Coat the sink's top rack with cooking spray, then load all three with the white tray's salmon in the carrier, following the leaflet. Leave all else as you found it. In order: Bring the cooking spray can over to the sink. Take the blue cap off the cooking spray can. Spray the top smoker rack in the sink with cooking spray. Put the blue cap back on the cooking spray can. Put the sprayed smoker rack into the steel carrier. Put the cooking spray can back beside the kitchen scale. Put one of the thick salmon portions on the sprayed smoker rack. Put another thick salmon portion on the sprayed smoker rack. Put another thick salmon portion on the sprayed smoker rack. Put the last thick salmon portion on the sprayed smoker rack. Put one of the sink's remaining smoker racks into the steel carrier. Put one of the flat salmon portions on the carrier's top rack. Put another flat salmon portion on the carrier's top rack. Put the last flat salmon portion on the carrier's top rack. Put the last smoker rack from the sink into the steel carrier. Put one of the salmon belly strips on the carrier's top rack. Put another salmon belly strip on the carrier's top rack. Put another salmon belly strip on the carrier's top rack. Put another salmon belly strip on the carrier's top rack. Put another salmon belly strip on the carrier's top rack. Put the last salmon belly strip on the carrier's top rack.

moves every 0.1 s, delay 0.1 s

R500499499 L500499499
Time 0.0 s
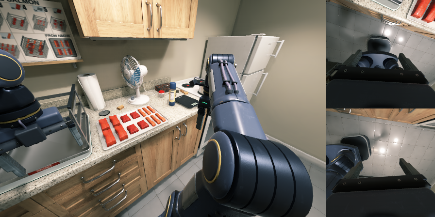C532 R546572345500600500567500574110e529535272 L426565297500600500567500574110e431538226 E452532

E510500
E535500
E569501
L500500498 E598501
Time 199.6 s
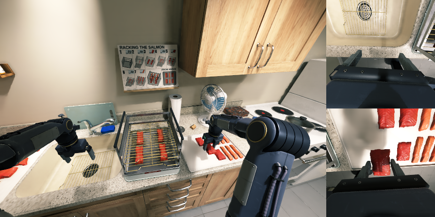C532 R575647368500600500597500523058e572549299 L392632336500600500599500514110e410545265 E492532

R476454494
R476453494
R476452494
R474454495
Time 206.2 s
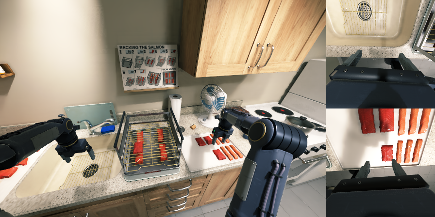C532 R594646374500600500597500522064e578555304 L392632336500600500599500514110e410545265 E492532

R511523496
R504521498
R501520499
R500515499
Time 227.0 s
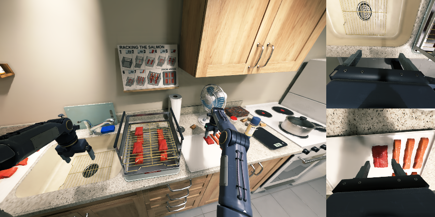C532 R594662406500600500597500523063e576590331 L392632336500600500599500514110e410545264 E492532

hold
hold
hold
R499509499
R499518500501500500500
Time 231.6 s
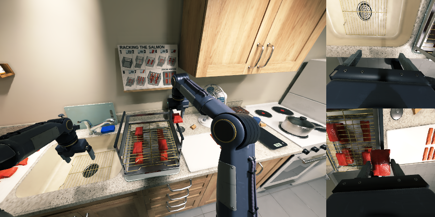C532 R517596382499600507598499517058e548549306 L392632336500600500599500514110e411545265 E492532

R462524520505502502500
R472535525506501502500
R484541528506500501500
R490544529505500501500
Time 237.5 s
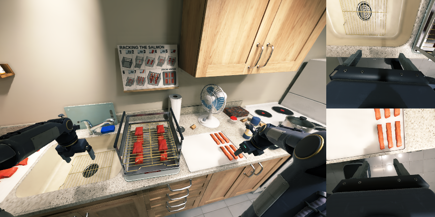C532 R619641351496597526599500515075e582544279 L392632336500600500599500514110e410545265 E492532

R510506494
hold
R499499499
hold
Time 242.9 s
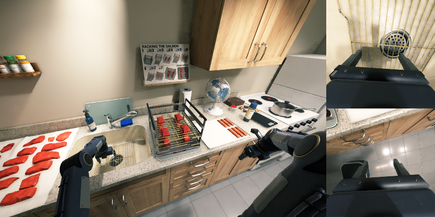C532 R623644348496597525599500514075e584546280 L387709383501600500595500531110e408612317 E492532

L500522499
L500514499
L500509499
L500504499
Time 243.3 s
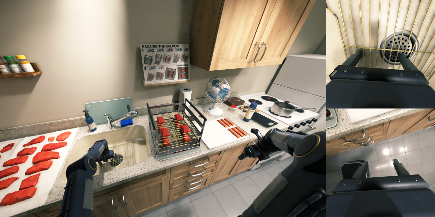C532 R623644348496597525599500514075e584546280 L387718383500600500595500531110e409621317 E492532

hold
hold
L500500499500500500460
L500500499500500500460
L500500499500500499460
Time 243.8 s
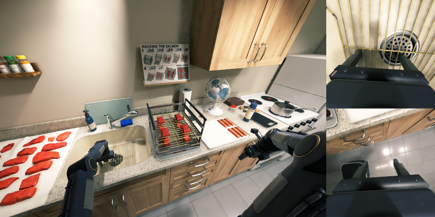C532 R623644348496597526599500514075e584546280 L387719383500600500595500531110e409622318 E492532

hold
L501500499501500499490
L501500499501500499490
L501500499500500499490
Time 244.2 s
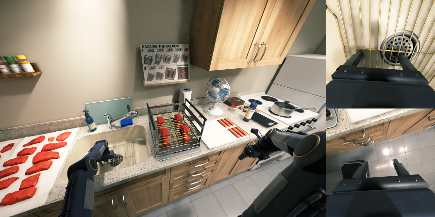C532 R623644348496597525599500514075e584546280 L387719383499600500595501531104e409622318 E492532

hold
hold
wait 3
L501491499
L501481499
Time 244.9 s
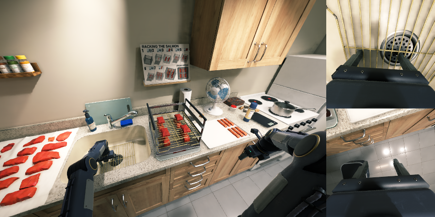C532 R623644348496597525599500514075e584546280 L387719383499600500595501531104e409622318 E492532

L500465499
L500453499
L500445500
L500444499
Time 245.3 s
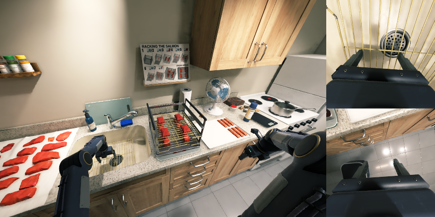C532 R623644348496597525599500514075e584546280 L387703383500600500595500531104e408610317 E492532

L500444499
L499444499
L500444499
L500445497501499499500
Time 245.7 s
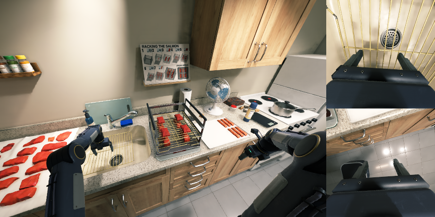C532 R623644348496597525599500514075e584546280 L387679383500600500595500531104e408593313 E492532

L502448486501495499500
L504454473500490500500e497457474
L506462462500486500500
L507471455500483499500
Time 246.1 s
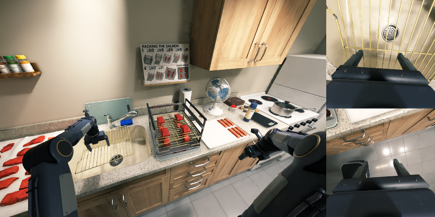C532 R623644348496597525599500514075e584545280 L388658375499600500591501541104e408576305 E492532

L507473451500482499500
L507473451500482499500
L507473451500482499500
L508473451500482499500
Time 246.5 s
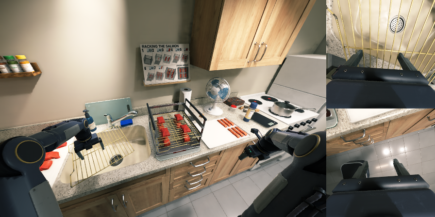C532 R623644348496597525599500514075e584546280 L391647354500600500576500565104e410557287 E492532

L511473453500482499500
L516474454500482500500
L524475458500483500500
L531477463500484499500
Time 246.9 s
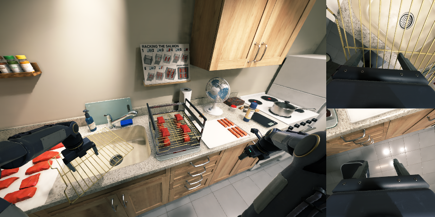C532 R623644348496597525599500514075e584546281 L398636334500600500555500583104e414544268 E492532

L539480469500486499500
L545483474500488499500
L549484478500490500500
L550485481500491500500
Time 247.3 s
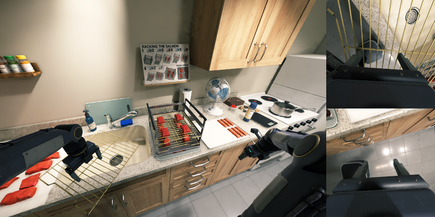C532 R623644348496597525599500514075e584546281 L415628322500600500536500593104e418539251 E492532

L551487483500491499500
L551488483500491499500
L550490484501491499500
L548492486501492499500
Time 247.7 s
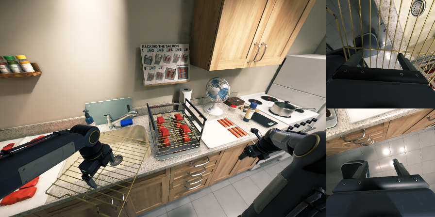C532 R623644348496597525599500514075e584546281 L437623314500600499523501597104e419538243 E492532

L547494487500492500500
L546496488500492500500
L544497489501492499500
L544498489501492499500
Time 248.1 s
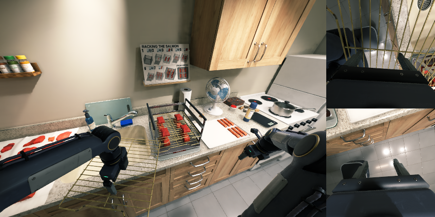C532 R623644348496597525599500514075e584546281 L458621309500600499509501600104e420538244 E492532

L543499489501492500500
L543498490501492500500
L544498489500492499500
L544498489500493499500
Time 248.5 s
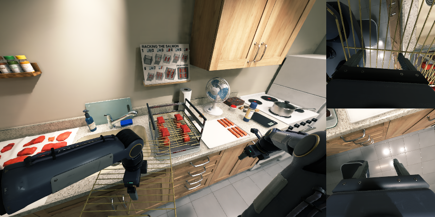C532 R623644348496597525599500514075e584546281 L477621305500600500496500600104e424537251 E492532

L540499490501493500500
L533499491501494499500
L520499494
L506498498501499500500
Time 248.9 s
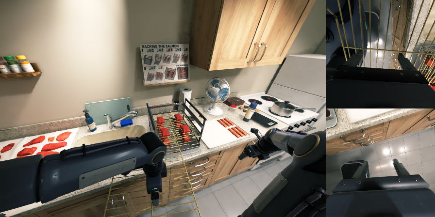C532 R623644348496597525599500514075e584546281 L493621301500600499486501599104e431536259 E492532

L499498499
hold
hold
hold
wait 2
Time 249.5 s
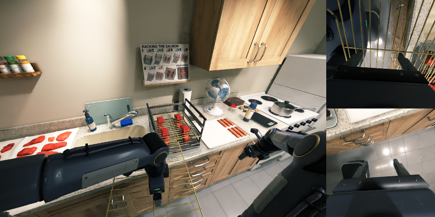C532 R623644348496597525599500514075e584546281 L494621301500600500485500599104e432536259 E492532

L498499499
hold
L498498499
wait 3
B501494502
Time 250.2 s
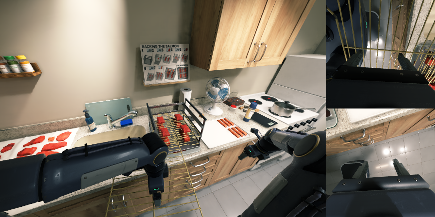C532 R623644348496597525599500514075e584546281 L493621301500600500485500599104e432536259 E492532

B502482504
B503469507
B505458510
B507450512
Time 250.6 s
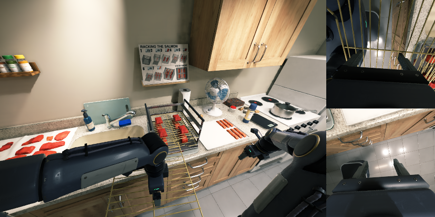C532 R623643348497597526599500514075e583546280 L494621301501600500485500599104e431536259 E492532

B508443514
B508439515
B508438515
B507438515
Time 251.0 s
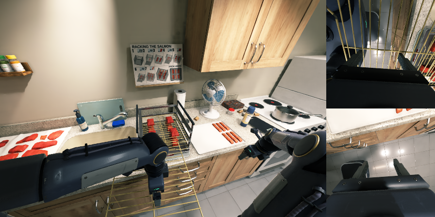C532 R623644348496597525599500514075e581546279 L494621301500600500485500599104e429536259 E492532

B507444513
B506450512
B505459510
B504471507
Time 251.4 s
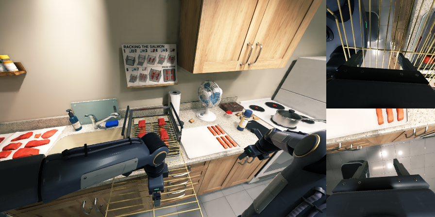C532 R622644348496597525599500514075e581546280 L493621301500600500485500599104e429536258 E492532

B502484504
hold
hold
hold
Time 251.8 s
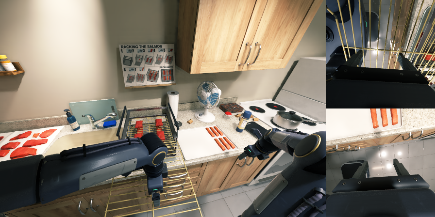C532 R622644348496597525599500515075e583545280 L493621301500600500485500599104e431536259 E492532

hold
hold
hold
L498498498
